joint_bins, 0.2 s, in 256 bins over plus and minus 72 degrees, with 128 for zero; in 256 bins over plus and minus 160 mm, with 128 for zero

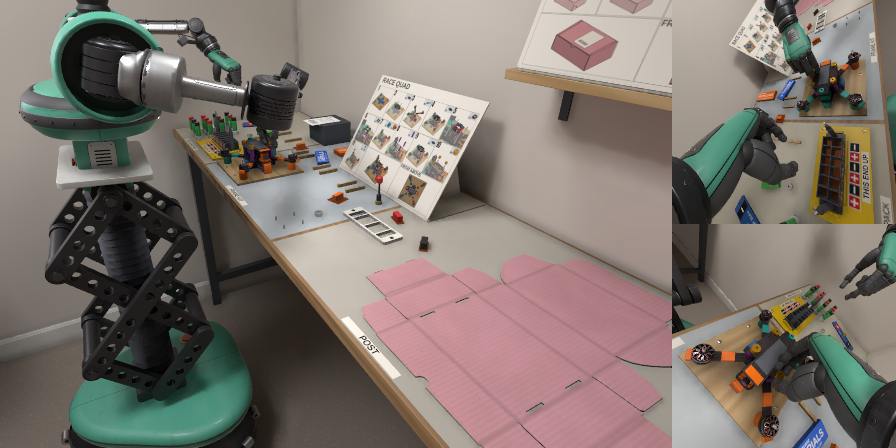R joints 79 21 -83 87 104 -65 -52, 421 77 92, 0 0 -100, -35 94 0, 10, tips 15 34 125, 24 59 125, 6 57 125, -10 40 66, -21 39 59. L joints 72 102 -67 118 117 -58 -40, 384 353 185, 0 0 -100, -64 77 -1, 21, tips 15 -22 125, 15 -72 125, 6 -44 75, -10 -40 66, -21 -39 60. Torso joints 293. Base. Camera 2 -1163 494, 40 79 -47, 89 -46 -1

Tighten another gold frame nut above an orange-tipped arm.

131 134 123 139 118 141 154 0 129 138 124 127 123 126 128 123 126 128 128 126 128 128 126 128 128 128 128 128 128 128 55 128 128 128 128 128 128 128 128 128 128 128 128 128 128 128 128 128 128 128
